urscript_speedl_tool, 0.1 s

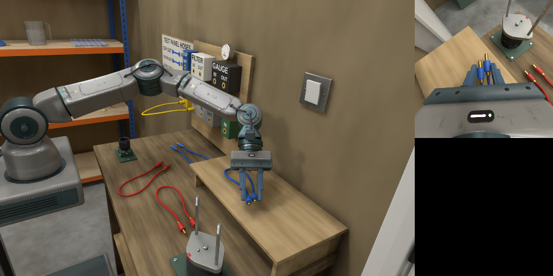R 138 451 597, 0 73 -69, -100 7 7, 32. Camera 582, 2 43 90, 100 -5 0

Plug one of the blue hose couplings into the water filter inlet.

speedl(in_tool([-0.042, 0.073, -0.171, 0.09, -0.34, -0.56]), a=5)
rq_move(255)
